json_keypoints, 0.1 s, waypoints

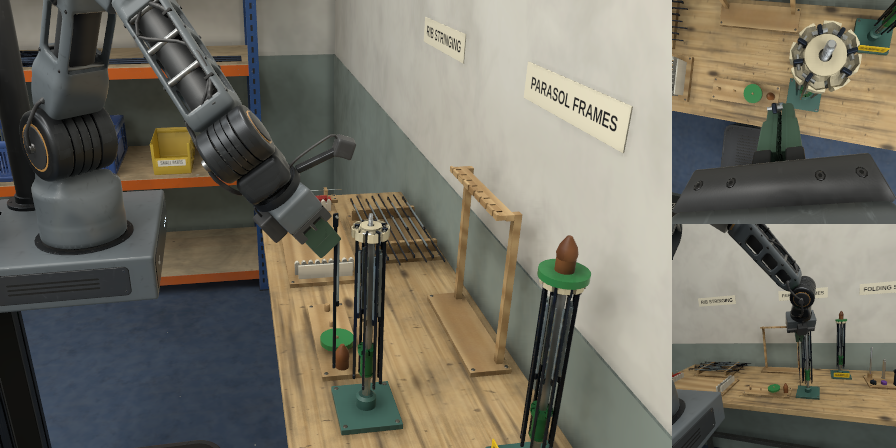R 424 -283 273, 58 16 -80, 27 -96 0, 2. Camera 296 -1070 654, 17 90 -41, 98 -18 0
{"arm": {"points": [353.8, -303.0, 368.9, 420.8, -272.7, 273.4, 426.8, -293.8, 273.4]}}

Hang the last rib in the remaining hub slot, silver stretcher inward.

{"arm": {"points": [361.4, -341.6, 365.8, 427.8, -310.6, 270.3, 433.8, -329.6, 270.4]}}
